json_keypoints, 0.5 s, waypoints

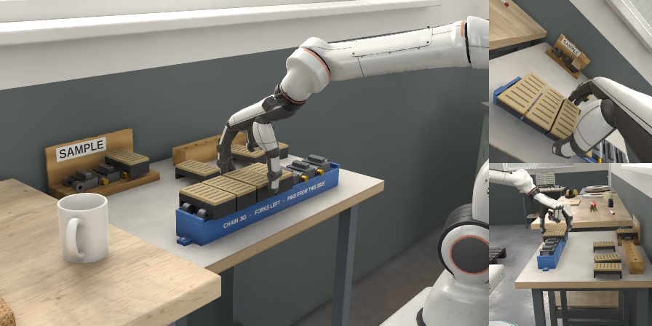R 517 102 97, 4 -6 -100, 100 1 4, 108, tips 23 4 178, 33 132 178, 10 133 177, -14 60 82, -31 58 76. Base. Camera -295 1049 538, 63 -71 -32, -75 -66 2
{"arm": {"points": [512.1, 108.7, 216.8, 452.9, 101.5, 94.7, 580.3, 102.5, 99.4], "thumb": [22.8, 3.7, 177.5], "index": [33.4, 132.3, 178.4], "middle": [9.6, 132.8, 177.4], "ring": [-13.9, 59.6, 82.1], "little": [-30.9, 57.9, 75.5]}, "base": [0.0, 0.0, 0.000]}

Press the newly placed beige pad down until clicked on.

{"arm": {"points": [520.1, 102.5, 239.1, 472.7, 102.2, 119.0, 567.9, 102.8, 119.2], "thumb": [21.5, 19.9, 176.6], "index": [33.3, 114.8, 178.1], "middle": [8.8, 112.2, 177.9], "ring": [-13.9, 56.9, 93.6], "little": [-30.2, 55.5, 84.4]}, "base": [0.1, -0.1, 0.000]}
